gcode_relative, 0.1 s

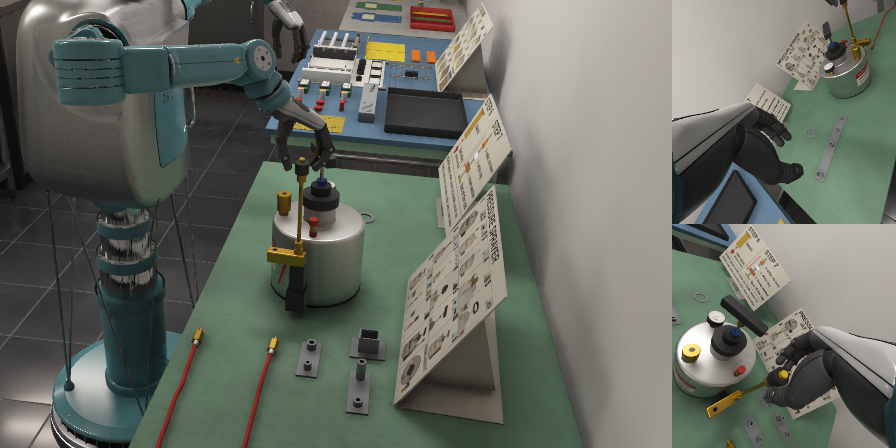R 454 -243 344, 0 -1 -100, 93 38 -1, 36, tips 14 21 124, 24 72 125, 7 72 125. L 335 337 384, 0 0 -100, -87 50 0, 39, tips 15 -20 124, 23 -74 126, 6 -74 125. Base. Camera 598 -1424 868, -5 88 -48, 99 10 6

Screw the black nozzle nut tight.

T1 G91 G1 X-0.5 Y-0.1 Z0.0 A-0.1 B0.0 C0.3 S36.0
T2 G91 G1 X0.0 Y0.0 Z0.0 A0.0 B0.0 C0.0 S39.6
